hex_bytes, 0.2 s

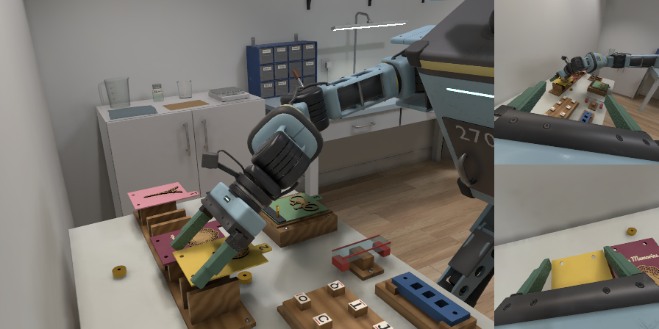R -108 351 543, -71 62 -33, -42 0 91, 99. L 323 166 393, -79 13 60, 61 17 77, 110. Base. Camera 451, -2 35 94, 100 6 0

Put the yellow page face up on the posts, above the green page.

72093D688800800800319800800800800800800000800800800
